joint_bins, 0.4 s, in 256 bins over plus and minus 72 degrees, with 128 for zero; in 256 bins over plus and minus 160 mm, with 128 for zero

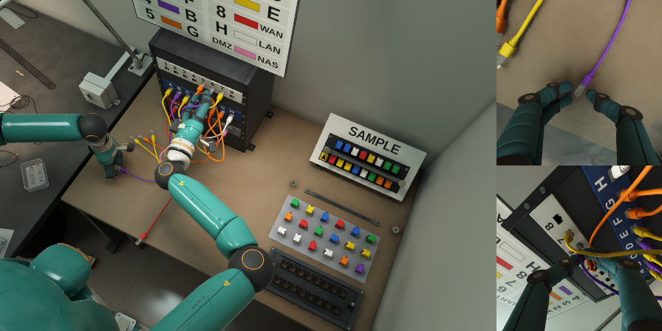R joints 78 40 -76 96 -18 -63 -47, 672 -40 293, 99 16 2, -7 54 -84, 12, tips 0 -6 145, 12 12 143, -12 34 146. L joints 66 48 -67 91 72 -82 85, 474 184 17, 0 1 -100, -87 -49 0, 20, tips 0 19 145, 12 -18 147, -12 -18 147. Torso joints 481. Base. Camera 160 -395 1171, 40 17 -90, 46 -89 3

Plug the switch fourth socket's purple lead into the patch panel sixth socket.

127 130 128 136 128 123 126 0 128 128 128 128 128 128 128 128 128 128 128 128 129 128 128 129 41 128 128 128 128 128 127 128 128 128 128 128 128 128
